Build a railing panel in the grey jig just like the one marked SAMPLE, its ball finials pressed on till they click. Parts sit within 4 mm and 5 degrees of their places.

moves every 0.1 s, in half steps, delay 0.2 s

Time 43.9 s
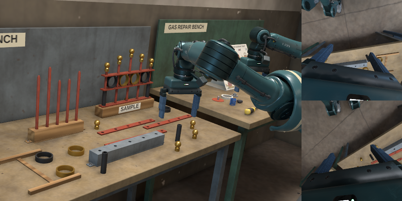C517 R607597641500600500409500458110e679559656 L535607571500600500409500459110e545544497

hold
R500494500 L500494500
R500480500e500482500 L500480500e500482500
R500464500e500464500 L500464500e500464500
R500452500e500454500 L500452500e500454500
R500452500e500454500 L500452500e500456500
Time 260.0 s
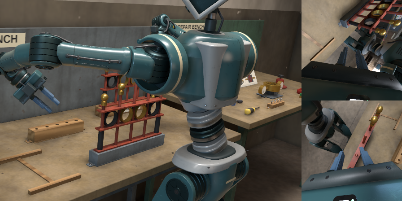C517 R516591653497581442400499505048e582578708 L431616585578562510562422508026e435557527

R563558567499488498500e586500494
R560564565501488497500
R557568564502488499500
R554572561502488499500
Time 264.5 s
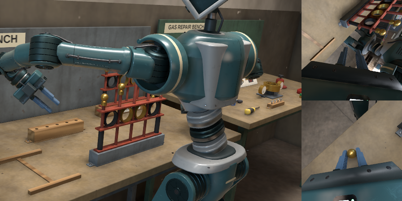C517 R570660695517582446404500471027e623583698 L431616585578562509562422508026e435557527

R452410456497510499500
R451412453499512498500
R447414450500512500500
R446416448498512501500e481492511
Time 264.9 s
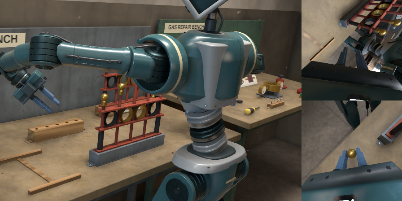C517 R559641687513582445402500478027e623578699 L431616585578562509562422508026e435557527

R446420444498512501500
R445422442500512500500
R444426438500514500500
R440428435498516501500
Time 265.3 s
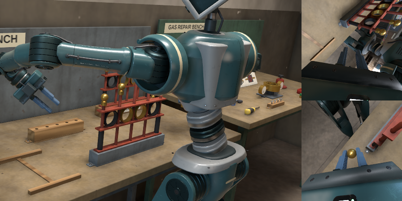C517 R547623675507583444401500487027e618578701 L431616585578562509562422508026e435557527

R439432434498516501500
R437438433498516501500
R436442431497518499500
R431446429500520500500e409502515
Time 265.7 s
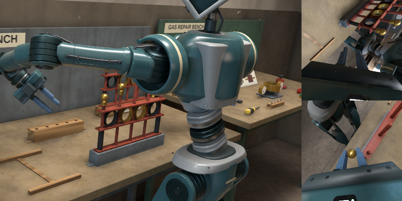C517 R534608661500582443400499499027e605581705 L431616585578562509562422508026e435557527

R425450432500520500500e401496510
R418454440500520500500e395494504
R414458450498518501500e395490495
R419460466498514501500e410484492
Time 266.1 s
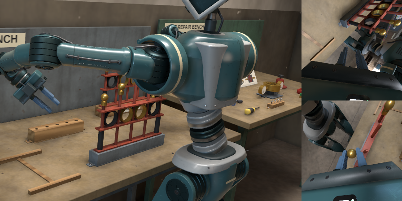C517 R517597647493582444401500513027e584581708 L431616585578562509562422508026e435557527

R432466479500510500500
R458480491501508502500
R481490498
hold
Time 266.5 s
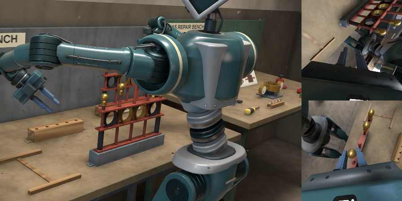C517 R503591642488582444402500521027e568578706 L430616585578562509562422508026e435557527

hold
hold
R500500500
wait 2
R482502482
R467504467
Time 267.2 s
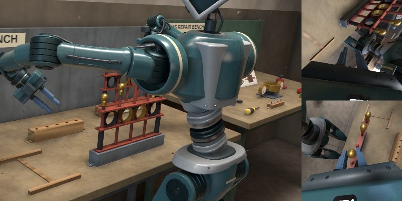C517 R503590642487582444402500521027e568577706 L431616585578562509562422508026e435557527

R467508467
R476512478
R489520490
R496524497
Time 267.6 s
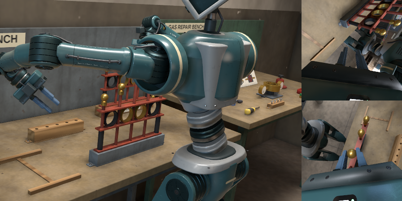C517 R497592636488582444402500521027e560578704 L430616585578562509562422508026e435557527

R500522500
R500518500
R500514500
R500516500
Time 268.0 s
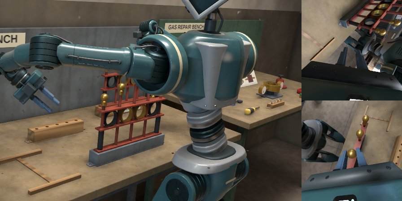C517 R496596635487582444402500521027e561580703 L431616585578562509562422508026e435557527

R500516500
hold
hold
R502506499
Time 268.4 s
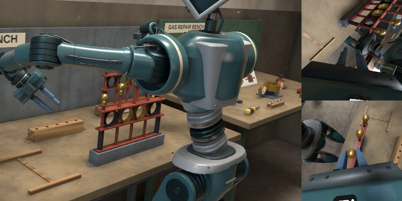C517 R496597635487581444402499522027e562581703 L431616585578562510562422508026e435557527

R502496499
R502486499
R502478499
R500482500
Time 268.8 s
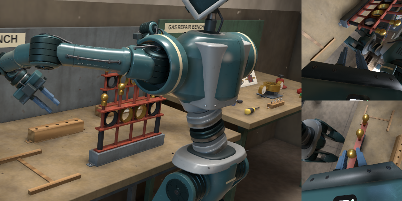C517 R496596635487582444402499521027e561580703 L431616585578562509562422508026e435557527

R500490500
hold
hold
R500496500499500498500
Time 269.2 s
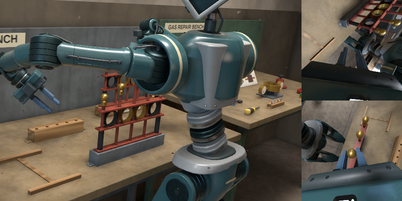C517 R496594635487582444402499521027e560579703 L431616585578562509562422508026e435557527

hold
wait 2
R501504502
R501512502
R500516500
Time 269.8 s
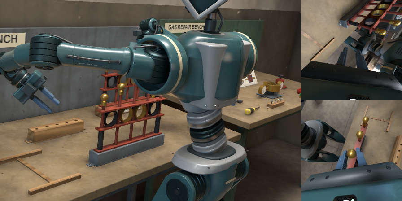C517 R496594635488582444402500521027e560579703 L431616585578562509562422508026e435557527

R502512499
R502506499
hold
hold
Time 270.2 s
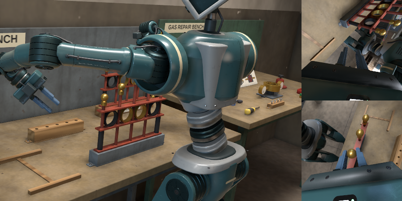C517 R496597635488582444402500521027e561581703 L431616585578562509562422508026e435557527

R500502500500500500521
hold
hold
hold
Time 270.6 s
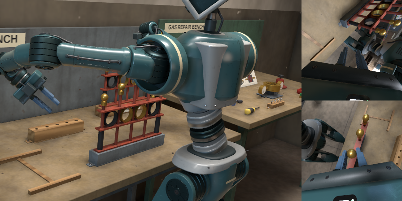C517 R496597635487582444402499521037e561581703 L431616585578562509562422508026e435557527

hold
hold
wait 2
R503476516
R507456532
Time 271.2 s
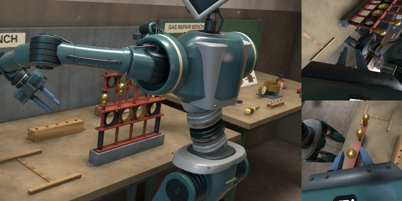C517 R496597635487582444402500521048e561581703 L431616585578562509562422508026e435557527

R512456539
R518474542
R531498556
R545522571
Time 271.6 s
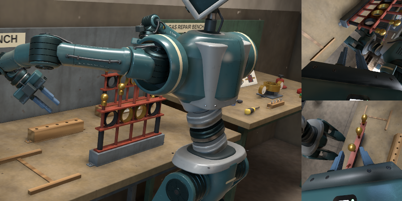C517 R498589643487582444402500521048e565577706 L431616585578562509562422508026e435557527

R555538578
R558546579
R557550577
R557554577
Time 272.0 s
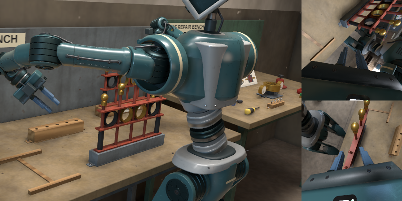C517 R510596659487582444402499522048e584580708 L431616585578562510562422508026e435557527

R556556575
R556558575
R555558573
R557558573e565486487
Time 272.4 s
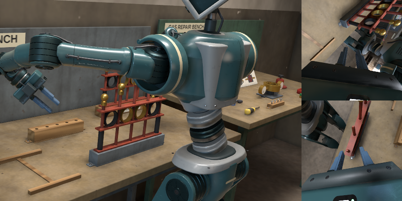C517 R522608675487582444402499521048e602581706 L431616585578562510562422508026e435557527

R557560573
R555560573
R554560572
R556560571
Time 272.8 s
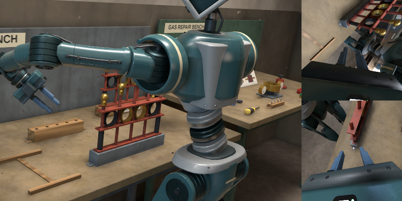C517 R534619689488582444402500521048e612579703 L431616585578562510562422508026e435557527

R557562573
R557560573
R554560572499500498500
R554560572
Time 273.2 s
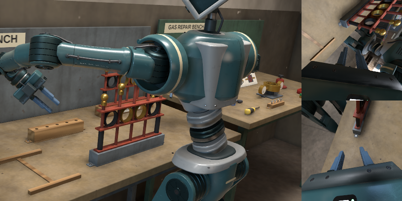C517 R548634706488582444402500521048e620579700 L431616585578562510562422508026e435557527

R555560573
R555558573
R557558573
R554558572
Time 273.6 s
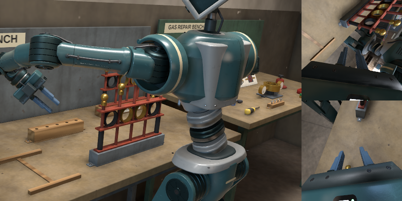C517 R560647721488582444402501521048e618582700 L431616585578562510562422508026e435557527

R549550565
R539540554
R523522533
R507510514
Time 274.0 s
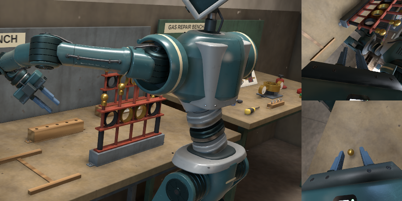C517 R572657734488582443402501521048e610588702 L431616585578562509562422508026e435557527

hold
hold
hold
hold
